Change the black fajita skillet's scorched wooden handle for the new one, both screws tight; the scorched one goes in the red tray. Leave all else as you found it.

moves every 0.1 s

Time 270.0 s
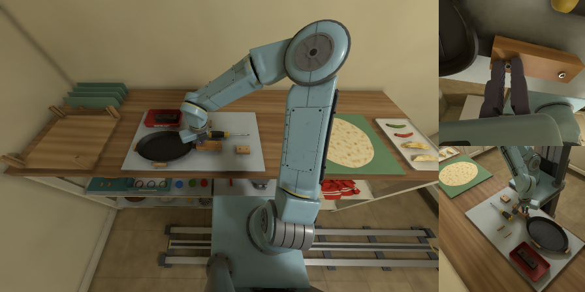C556 R480634344500600500591500541008e545537326

R500500500500533500500
R500500499500544500500
R500500499500550500500
R499500499500554500500e490492488
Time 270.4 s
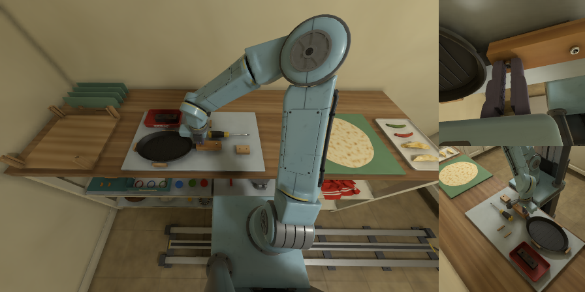C556 R480634343500600500598500481008e541533322

R499500499500555500500
R499500499500556500500
R498500499500556500500
R498500499500556500500
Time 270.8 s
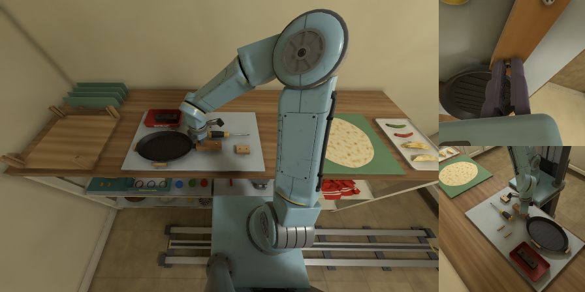C556 R480634343500600500550500414008e536530316

R498500500500555500500
R498500500500556499500
R498500500500555499500
R498501500500555500500
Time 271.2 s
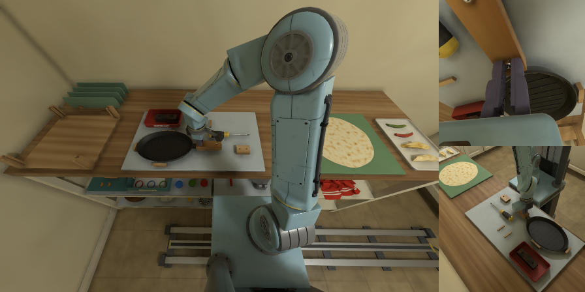C556 R479634343500600500469500405008e530528310

R498501501500555500500
R498501501499555500500
R498501501499556500500
R499501501499556500500
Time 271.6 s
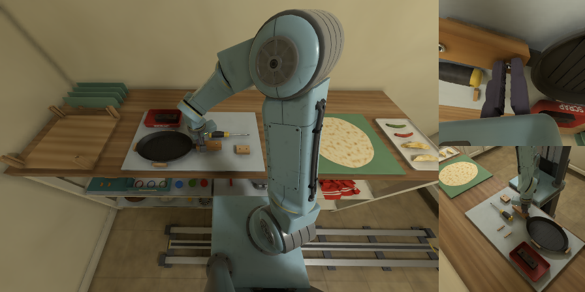C556 R478634343500600500408500460008e524527306

R499501501499556500500
R500501501500555500500
R500501501500556500500
R500501501499555500500e493500496
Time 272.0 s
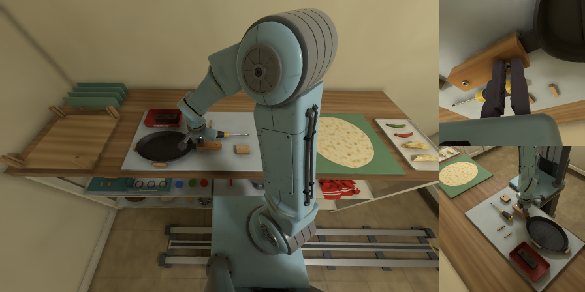C556 R478634344500600501410500543008e520526302

R500501501499556500500
R501501501499556501500
R501501500500557501500
R501501500500557500500
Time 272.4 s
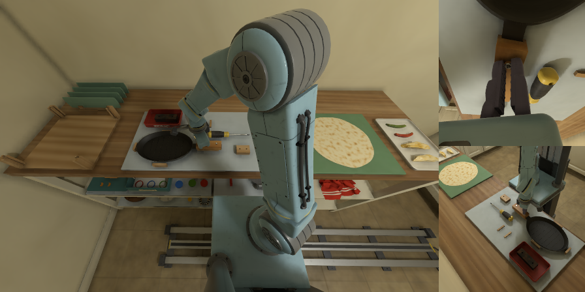C556 R479634345500600500462500593008e516526299

R501501499500552500500
R501501499500542500510
R500501500500525501509
R500500501500507501500
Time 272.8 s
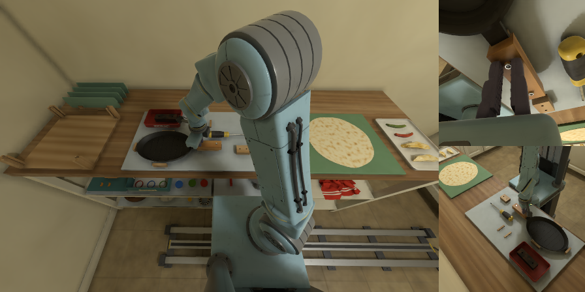C556 R480634345500600500534500594016e513526296

R500499502500485500500
R499499503500468500500
R497499502500454500500
R496500500500445500500
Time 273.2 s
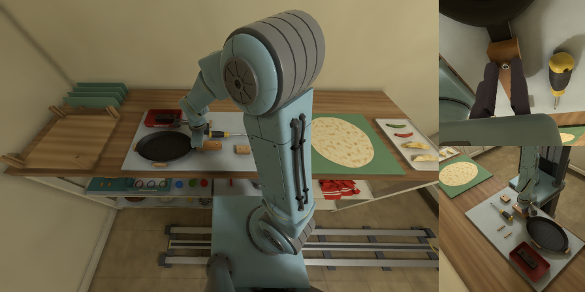C556 R479633345500600500493500600017e515526298

R496500499500442500500
R497500499500441500500
R497500497500442500500
R498500496500441500500
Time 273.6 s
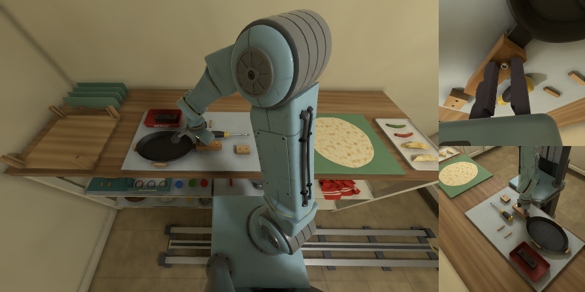C556 R477633345500600500418500557017e519526302

R499500496501442500500
R500500496501442500500
R500500496500443500500
R501500496500443499500e513502510
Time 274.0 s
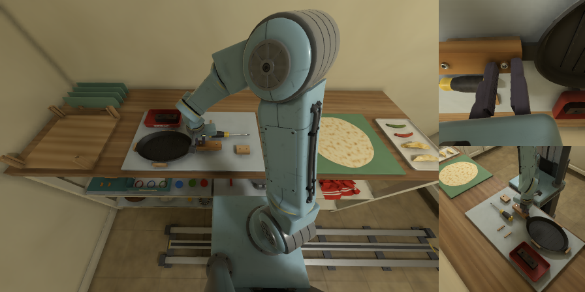C556 R477633343500600500404500473017e523527305

R502500497501444500500
R503500497500445500500
R504500498500444500500
R504500499500445500500
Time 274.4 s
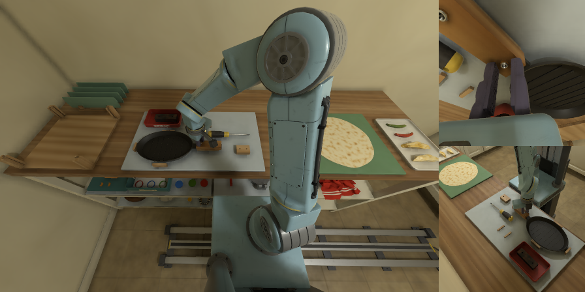C556 R478633342500600500458500409017e529527309

R504500499500445500500
R503500500500445500500
R504500501501444501500
R504500502500444501500
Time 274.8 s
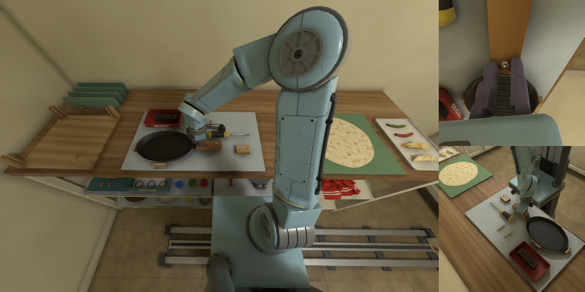C556 R480633342500600500539500408017e535529313

R504500502500445500500
R503500504501446500500
R502500503500447500500
R501500504500447500500e515511518
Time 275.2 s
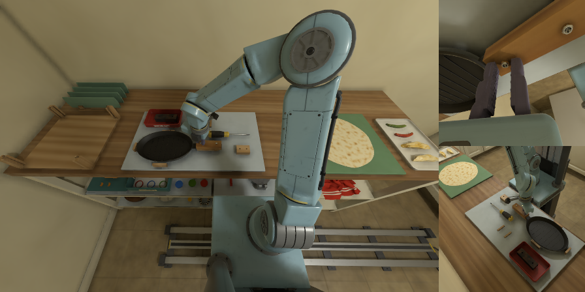C556 R481633343500600500594500467017e541532319

R500500504500448500500
R499501503500452500500
R498502502500460500500
R498501502500477500500
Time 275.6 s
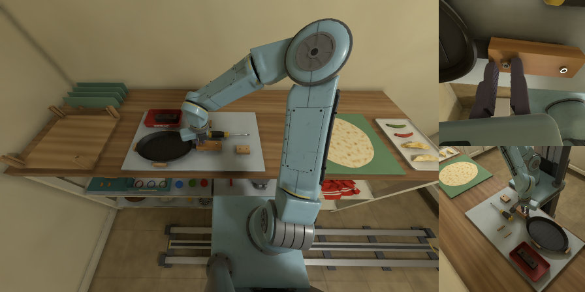C556 R481634344500600500593500537017e546537326

R499500501500492500500
hold
hold
R500501499500501500483
